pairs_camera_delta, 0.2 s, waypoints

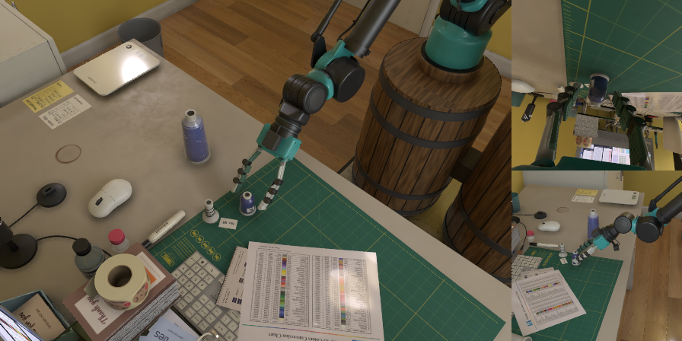R -11 54 962, -46 87 16, 78 49 -39, 64. Camera 834, 0 -62 -78

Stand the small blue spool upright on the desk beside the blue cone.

position x=-6 y=+14 z=+4 rotation rx=+0.1 ry=+0.0 rz=+0.0 grip=-14
